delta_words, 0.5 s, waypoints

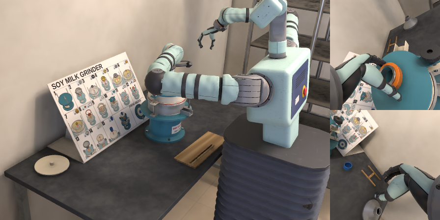R 247 638 1966, 0 100 0, -93 0 38, 39, tips 12 13 104, 20 65 105, 5 65 106. L 47 718 1640, 1 100 -2, 26 -2 -97, 81, tips 13 10 103, 20 -86 105, 6 -89 105. Base. Camera 978, 2 46 89, 100 -5 0

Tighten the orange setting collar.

R right 0 open 1t500500500i499500500 L left 1 tipaway 1 ccw 62 tipleft 1 close 7t500494501i500501500m500506500 B500500500
